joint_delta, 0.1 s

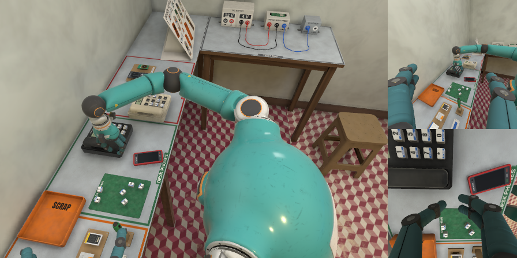R joints 103 46 -63 83 -91 99 48, 552 -101 93, -3 -1 -100, -98 -20 3, 22, tips 0 -20 145, 12 19 147, -12 19 146. L joints 42 63 63 129 -60 87 -91, 326 286 421, 57 -81 -17, -82 -55 -14, 126, tips 0 75 145, 12 -74 147, -12 -74 147. Torso joints 412. Base. Camera 103 334 879, 18 -61 -77, -96 -29 0

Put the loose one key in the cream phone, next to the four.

R534402486427482490517501t500500500i500500500m500499500 B500500500
